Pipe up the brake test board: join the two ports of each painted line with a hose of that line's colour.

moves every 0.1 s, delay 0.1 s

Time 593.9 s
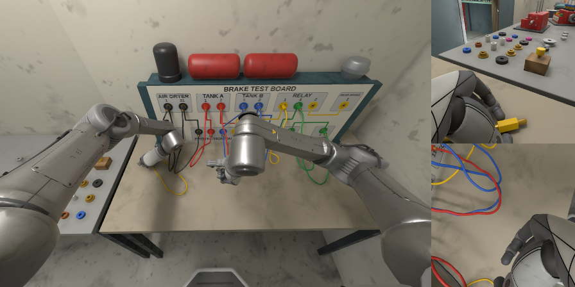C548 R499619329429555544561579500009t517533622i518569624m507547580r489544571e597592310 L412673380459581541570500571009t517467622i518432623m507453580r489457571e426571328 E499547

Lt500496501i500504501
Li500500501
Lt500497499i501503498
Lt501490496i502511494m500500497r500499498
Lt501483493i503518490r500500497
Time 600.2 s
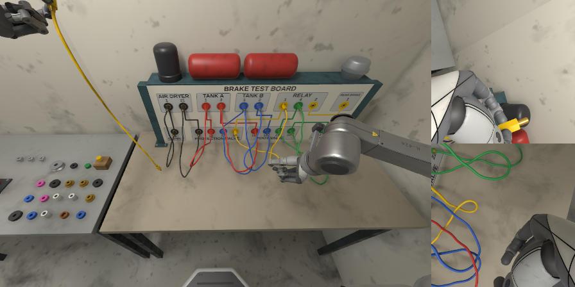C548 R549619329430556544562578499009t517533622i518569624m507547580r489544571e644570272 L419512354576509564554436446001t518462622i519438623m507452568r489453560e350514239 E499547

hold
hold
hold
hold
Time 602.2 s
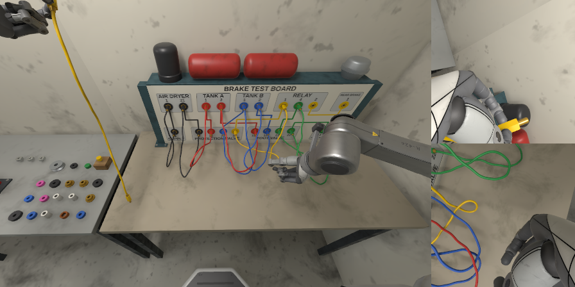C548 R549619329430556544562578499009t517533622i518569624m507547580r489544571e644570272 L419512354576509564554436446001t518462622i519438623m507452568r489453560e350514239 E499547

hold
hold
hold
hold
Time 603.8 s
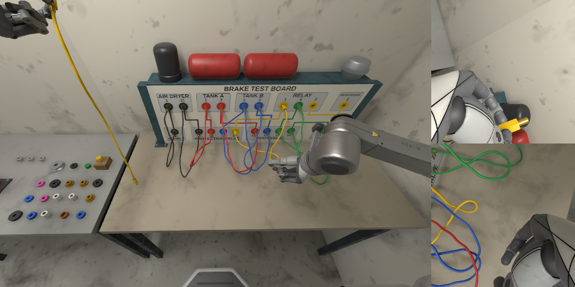C548 R549619329430556544562578499009t517533622i518569624m507547580r489544571e644570272 L419512354576509564554436446001t518462622i519438623m507452568r489453560e350514239 E499547

hold
hold
hold
hold
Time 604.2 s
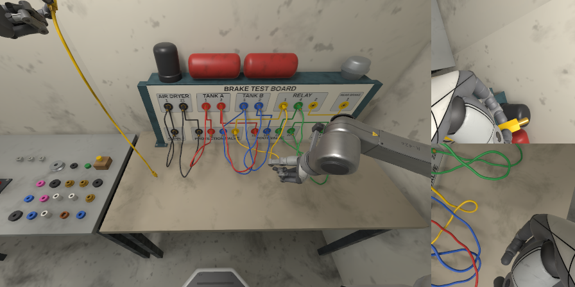C548 R549619329430556544562578499009t517533622i518569624m507547580r489544571e644570272 L420512354576509564554436446001t518462622i519438623m507452568r489453560e350514239 E499547

hold
hold
hold
hold
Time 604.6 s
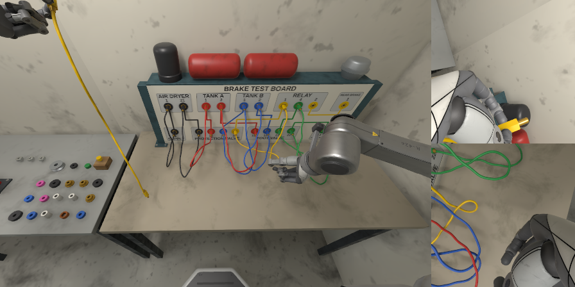C548 R549619329430556544562578499009t517533622i518569624m507547580r489544571e644570272 L419512354576509564554436446001t518462622i519438623m507452568r489453560e350514239 E499547

hold
hold
hold
hold
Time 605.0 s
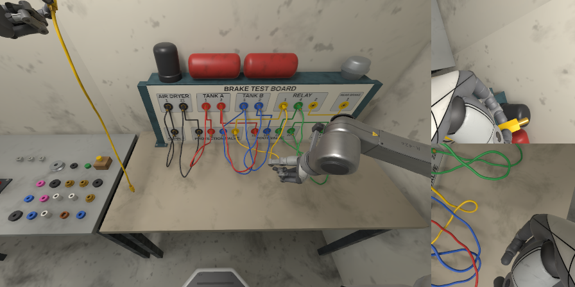C548 R549619329430556544562578499009t517533622i518569624m507547580r489544571e644570272 L419512354576509564554436446001t518462622i519438623m507452568r489453560e350514239 E499547

hold
hold
hold
hold
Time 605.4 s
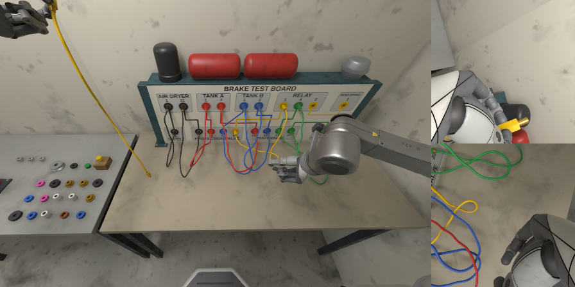C548 R549619329430556544562578499009t517533622i518569624m507547580r489544571e644570272 L419512354576509564554436446001t518462622i519438623m507452568r489453560e350514239 E499547

hold
hold
hold
hold
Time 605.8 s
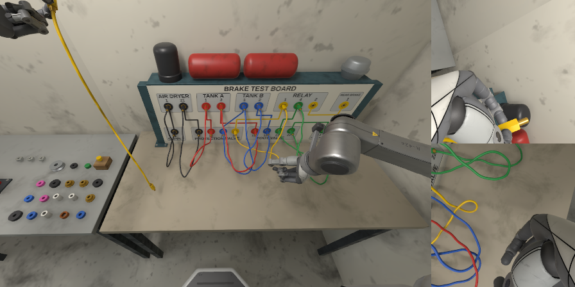C548 R549619329430556544562578499009t517533622i518569624m507547580r489544571e644570272 L419512354576509564554436446001t518462622i519438623m507452568r489453560e350514239 E499547

hold
hold
hold
hold
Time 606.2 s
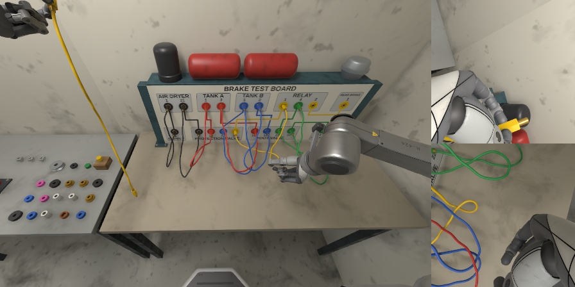C548 R549619329430556544562578499009t517533622i518569624m507547580r489544571e644570272 L419512354576509564554436446001t518462622i519438623m507452568r489453560e350514239 E499547

hold
hold
hold
hold
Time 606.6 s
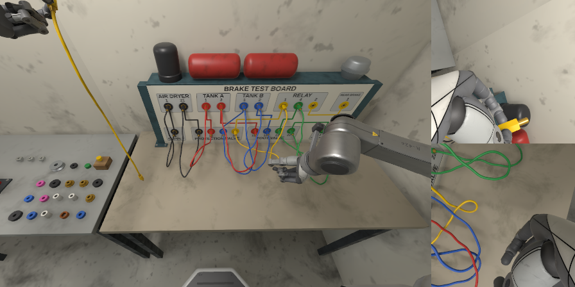C548 R549619329430556544562578499009t517533622i518569624m507547580r489544571e644570272 L419512354576509564554436446001t518462622i519438623m507452568r489453560e350514239 E499547

hold
hold
hold
hold
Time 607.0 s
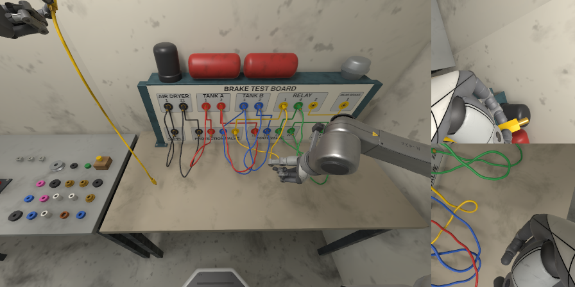C548 R549619329430556544562578499009t517533622i518569624m507547580r489544571e644570272 L420512354576509564554436446001t518462622i519438623m507452568r489453560e350514239 E499547

hold
hold
hold
hold
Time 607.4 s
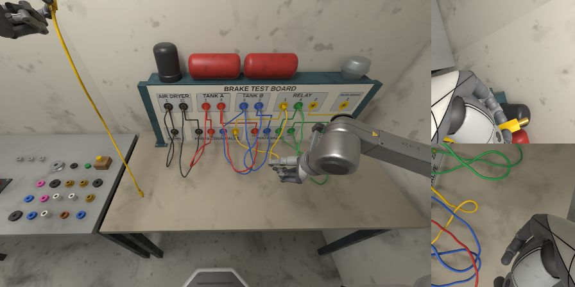C548 R549619329430556544562578499009t517533622i518569624m507547580r489544571e644570272 L419512354576509564554436446001t518462622i519438623m507452568r489453560e350514239 E499547

L500499497
L501497489
L501495479
L501493465
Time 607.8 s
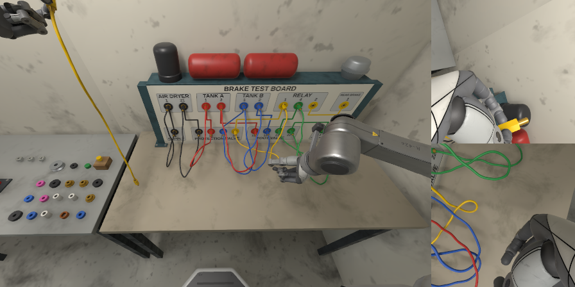C548 R549619329430556544562578499009t517533622i518569624m507547580r489544571e644570271 L420511352576509564554435446001t518462622i519438623m507452568r489453560e349516236 E499547

L501492456
L501491452e495527480
L501491453e496528483
L502493462
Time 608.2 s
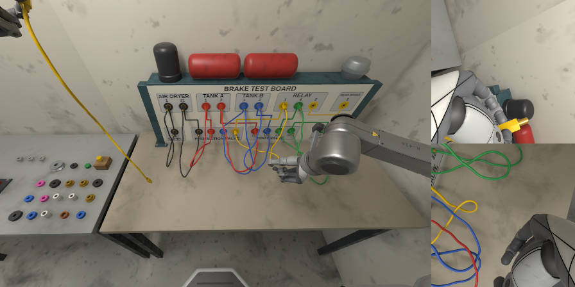C548 R549619329430556544562578499009t517533622i518569624m507547580r489544571e644570272 L419508335576509565554436446001t518462622i519438623m507452568r489453560e347527228 E499547

L502496474
L502497487
L501498495
Lt503485495i503516491
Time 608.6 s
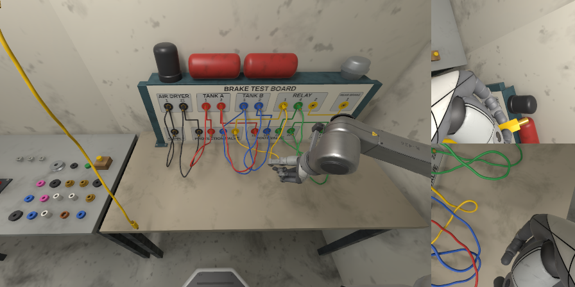C548 R549619329430556544562578499009t517533622i518569624m507547580r489544571e644570272 L419507326576509565554436446001t518462622i519438623m507452568r489453560e347530225 E499547

Lt503491497i502511494m500499499r500500499
Lt502492497
Lt503492497
Lt503491497i502510495m500500501
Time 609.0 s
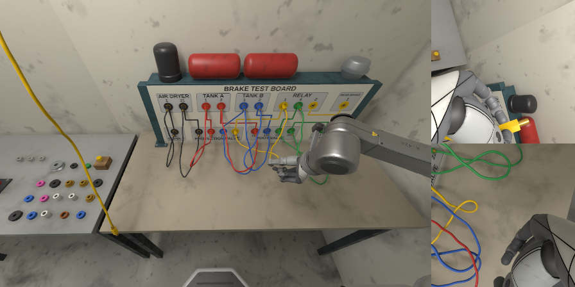C548 R549619329430556544562578499009t517533622i518569624m507547580r489544571e644570272 L419507326576509564554436446002t517462623i519439623m507451567r489453559e347530225 E499547

B500499499
B501491495
B504476488
B506460481
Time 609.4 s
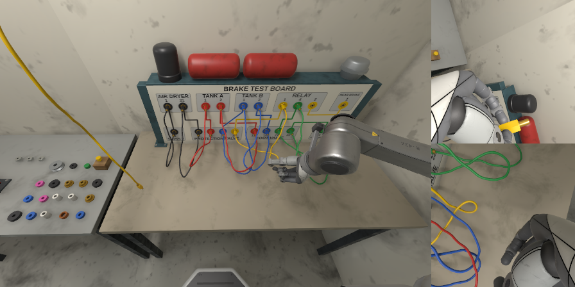C548 R550619329430556544563578499009t517533622i518569624m507547580r489544571e645570272 L419507326576509564554435446002t517462623i520439623m507451568r489453559e348531225 E499547

B507451477
Lt503491497r500500501 B507448475
Lt503491497 B506454478
Lt503491497 B505467484
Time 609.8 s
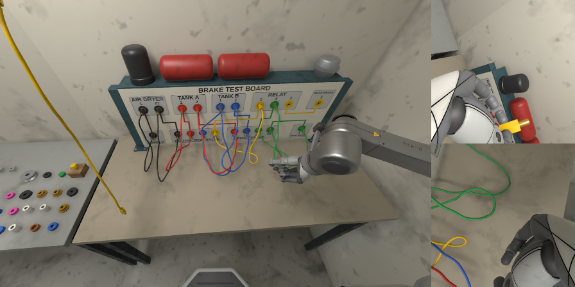C548 R550619329430556544562578499009t517533622i518569624m507547580r489544571e644569270 L421506326576510564554436446002t517463623i520439623m507451568r489453559e346529225 E499547

Lt504491497 B502485492
Lt504491497
Lt504491497 B500501500
Lt504491497 B501499499
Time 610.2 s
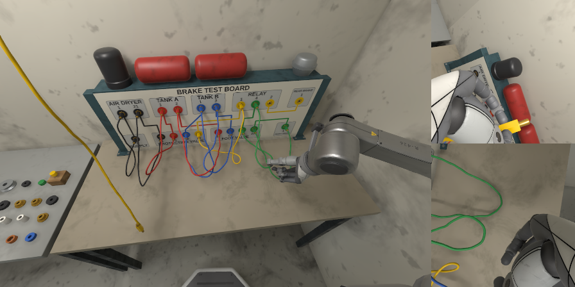C548 R548619329430556544562578500009t517533622i518569624m507547580r489544571e643570272 L418507325576509565554435446002t517463623i520439623m507451568r489453560e346531224 E499547

Lt504491497 B501497498
L510497500t504491497 B500495498
Lt504491497 B501494498
Lt504491497 B501493497
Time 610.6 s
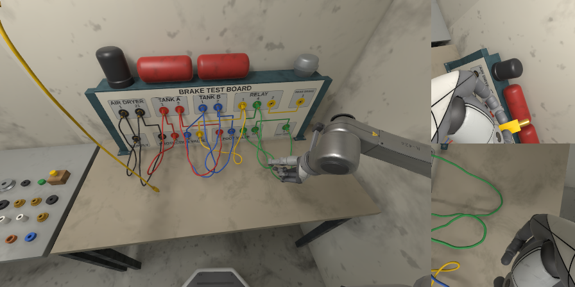C548 R549619329430556544562578499009t517533622i518569624m507547580r489544571e644570271 L420506326576510564554436446002t517463623i520439623m507451568r489453560e347530225 E499547

Lt504491497 B501493497
Lt504491497 B501493497
Lt504491497 B501492496
Lt504491497 B501491495
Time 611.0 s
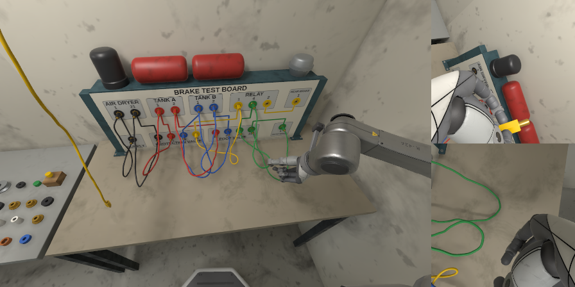C548 R549619329430556544562578499009t517533622i518569624m507547580r489544571e645570272 L419507326576509564554435446002t517463623i520439623m507451568r489453560e348531225 E499547

Lt504491497 B501491495
Lt505491497 B502490495
Lt505491497 B502490495
Lt505491497 B502489495
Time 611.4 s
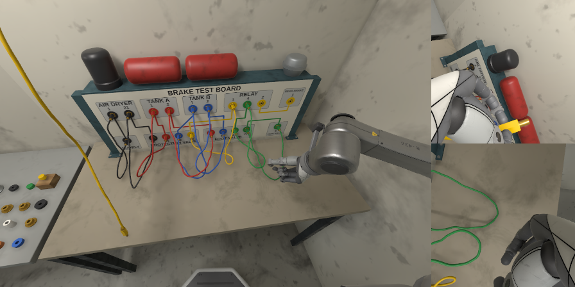C548 R549619329430556544562578499009t517533622i518569624m507547580r489544571e644570272 L419506326576509564554436446002t517463623i520439623m507451568r489453560e347531225 E499547

Lt505491497 B502489495
Lt505491497 B502489494
Lt505491497 B501489494
Lt505491497 B501489494
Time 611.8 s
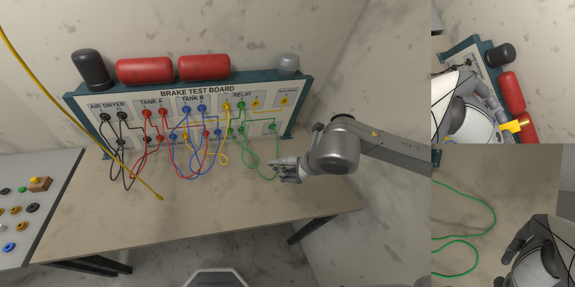C548 R549619329430556544562578499009t517533622i518569624m507547580r489544571e645570271 L419507326576509564554436446002t517463623i520439623m507451568r489453560e347531225 E499547

Lt505491497 B502489495
Lt505490497 B502489495
Lt505490497 B502489495
Lt505490497 B501489495
